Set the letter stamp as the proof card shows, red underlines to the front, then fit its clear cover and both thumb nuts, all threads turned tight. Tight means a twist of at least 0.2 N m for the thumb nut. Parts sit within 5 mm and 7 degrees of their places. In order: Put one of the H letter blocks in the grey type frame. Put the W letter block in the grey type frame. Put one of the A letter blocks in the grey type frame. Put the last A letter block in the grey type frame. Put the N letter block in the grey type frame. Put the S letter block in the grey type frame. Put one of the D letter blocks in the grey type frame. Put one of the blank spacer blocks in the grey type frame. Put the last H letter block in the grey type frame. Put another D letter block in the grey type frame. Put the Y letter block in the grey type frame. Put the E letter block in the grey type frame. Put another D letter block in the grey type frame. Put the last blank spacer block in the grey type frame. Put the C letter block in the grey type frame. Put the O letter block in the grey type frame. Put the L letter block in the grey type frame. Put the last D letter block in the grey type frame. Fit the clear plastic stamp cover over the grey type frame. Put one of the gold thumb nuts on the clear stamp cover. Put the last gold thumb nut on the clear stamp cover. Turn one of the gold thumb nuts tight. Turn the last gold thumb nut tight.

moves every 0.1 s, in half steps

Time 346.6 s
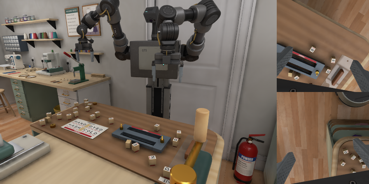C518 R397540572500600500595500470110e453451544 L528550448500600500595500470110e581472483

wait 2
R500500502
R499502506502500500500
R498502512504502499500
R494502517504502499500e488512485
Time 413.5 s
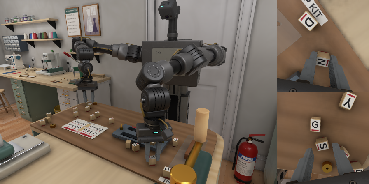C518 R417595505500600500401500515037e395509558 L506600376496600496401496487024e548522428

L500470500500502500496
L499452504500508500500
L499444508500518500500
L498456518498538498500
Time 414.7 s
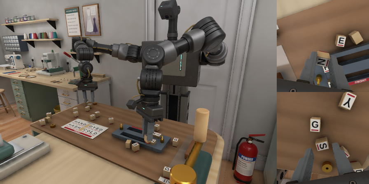C518 R417595505500600500401500515037e395509558 L502589393492599492461505592024e561499424

L492500543489592495500e507474505
L492500543491590495500e506482503
L491502541489588493500e503484506
L493506537491580495500
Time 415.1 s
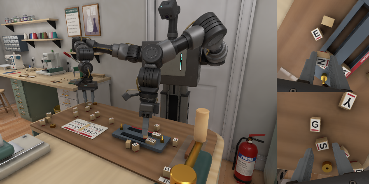C518 R418595505500600500401500515037e395509558 L500589402491599489522513597024e562495425

L492510533491570495500e497492504
L495512523494548497500e500504498
L498512514496530497500e499510496
L501506506500514498500
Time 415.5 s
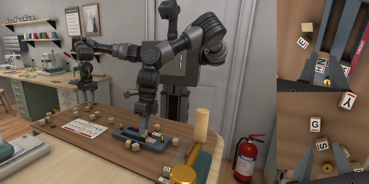C518 R417595505500600500401500515037e395509558 L499592406489599489552515584024e562495425

L500502502
L500500500500500500500
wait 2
L500502500
R502504500500498500500 L500508500
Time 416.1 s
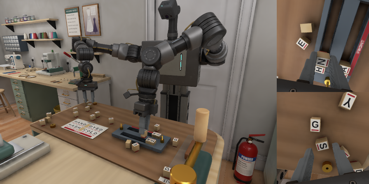C518 R417595505500600500401500515037e395509558 L499592406490599489552515584024e562495425

R502510500 L500512500502500500500
R502512500500496500500 L500512502504500498500
R500510500 L500512502
R500510500 L498512500
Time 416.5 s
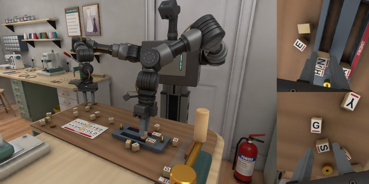C518 R418597505500600500401500513037e395510557 L499594406491599490552513584024e561497425

R500512502 L500512500
R500512500 L500510500
R500510500 L502510500
R502508500 L502508502
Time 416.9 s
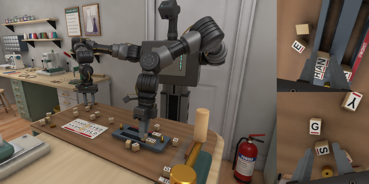C518 R418600505500600500401500513037e395511557 L499596406491599490552513584024e560499425

L502506504
R500502500 L502504502502502500500
R500500500500500500484 L502506500506502497500
L504510498509500493500
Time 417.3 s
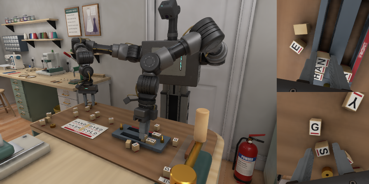C518 R418601505500600500401500513037e395512557 L499598406491599492553512584024e560499424

L502510498513500490500
L501508496515500490500
L502506498513500492500e482526504
L502504498509500495513
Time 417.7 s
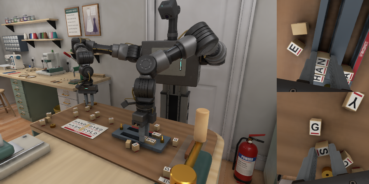C518 R418601505500600500401500513024e395512557 L500599406497600500553501585024e556504426

R500500500500500500496 L502504498506500497500
hold
hold
hold
